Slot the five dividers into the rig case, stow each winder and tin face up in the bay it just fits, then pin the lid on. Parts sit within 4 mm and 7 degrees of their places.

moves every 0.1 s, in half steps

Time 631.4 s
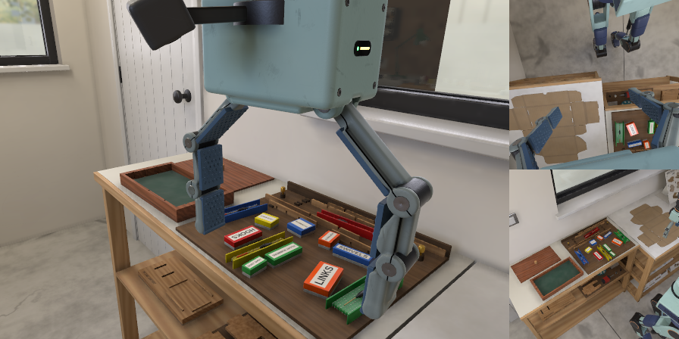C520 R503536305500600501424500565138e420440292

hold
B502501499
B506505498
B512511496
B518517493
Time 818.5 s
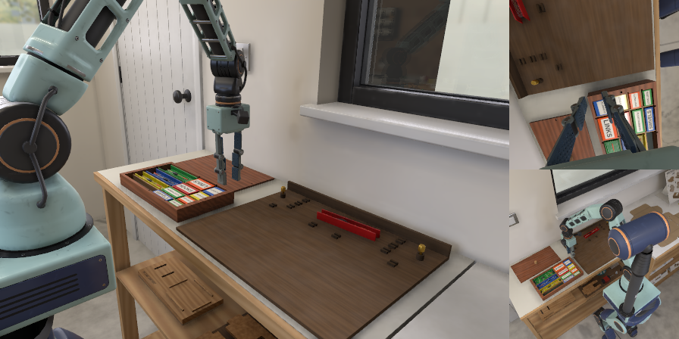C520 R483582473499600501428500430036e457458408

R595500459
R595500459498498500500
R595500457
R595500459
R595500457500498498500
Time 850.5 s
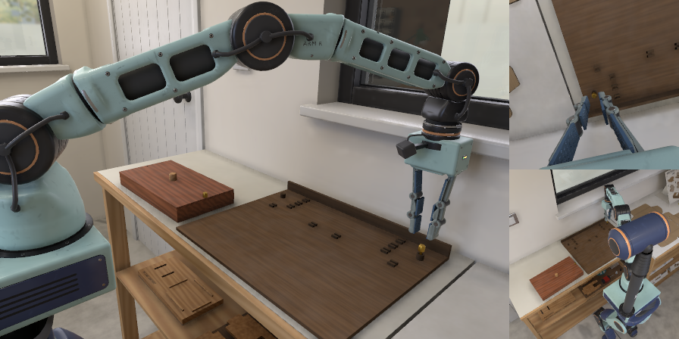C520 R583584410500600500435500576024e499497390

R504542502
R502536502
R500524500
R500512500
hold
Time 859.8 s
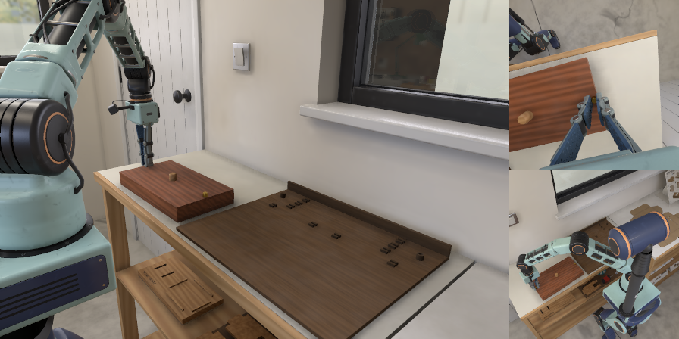C520 R413589523500600500432500574011e418479444

R498504500500500500512
R498502500
R498498500
R502486500
R502472500
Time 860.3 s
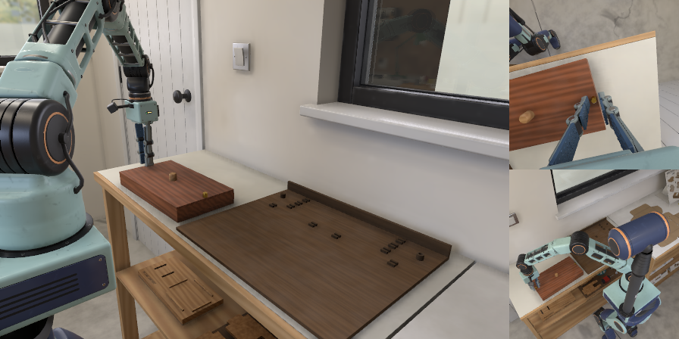C520 R412587523500600500432500574024e418478444

R500456498
R501440492500500500521
R502426476
R501422456498500500536
R500430440
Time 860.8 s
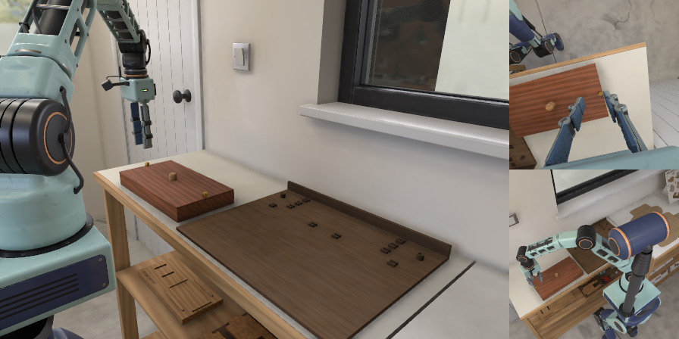C520 R413569516500600501432500573052e418468436

R499442432
R501456436
R500468444
R499480460
R500486472
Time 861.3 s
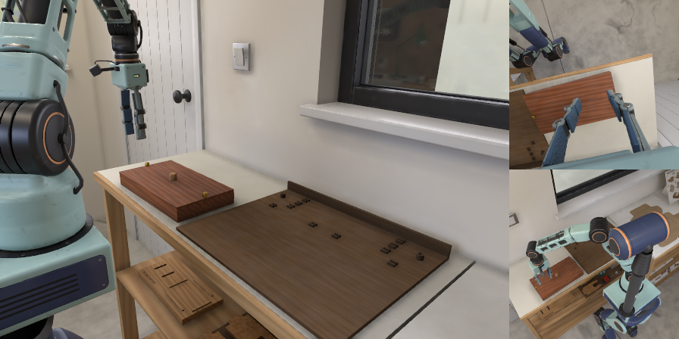C520 R412560502500600501432500573060e418455421

R501494486
hold
hold
R500500502500500500500
R500500500
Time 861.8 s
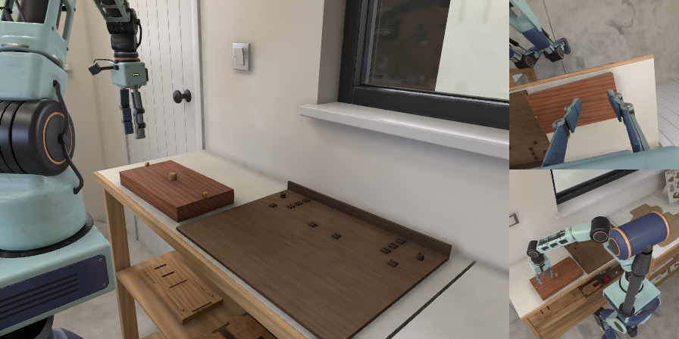C520 R412559500500600500432500573060e418454419

hold
hold
hold
hold
hold
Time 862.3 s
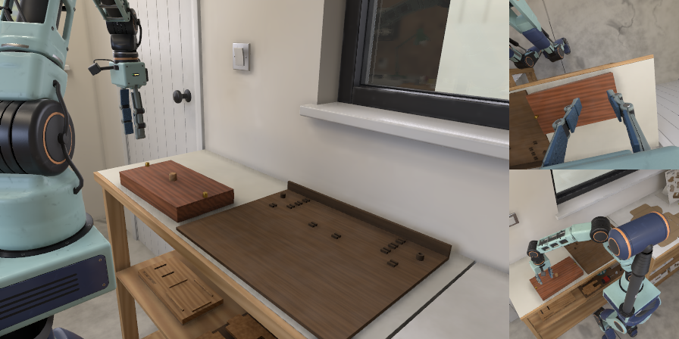C520 R412559500500600500432500573060e418454419

done
